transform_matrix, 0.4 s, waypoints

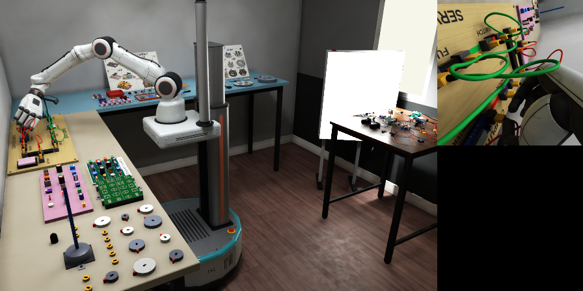R 753 -233 912, 63 8 -77, -13 99 0, 5, tips 25 48 154, 26 86 157, 9 62 105, -14 57 94, -31 55 85. Base. Camera 620 1661 1516, -41 -82 -39, -89 45 -2
matrix: -0.763 -0.130 0.633 0.753 -0.100 0.992 0.082 -0.233 -0.638 -0.001 -0.770 0.912; gripper: 0.005; thumb: 0.025 0.048 0.154; index: 0.026 0.086 0.157; middle: 0.009 0.062 0.105; ring: -0.014 0.057 0.094; little: -0.031 0.055 0.085
base: 0.000 0.000 0.000

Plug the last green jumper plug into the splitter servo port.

matrix: -0.760 -0.127 0.638 0.762 -0.100 0.992 0.079 -0.232 -0.643 -0.003 -0.766 0.909; gripper: 0.004; middle: 0.009 0.062 0.106; ring: -0.014 0.057 0.093; little: -0.030 0.056 0.085
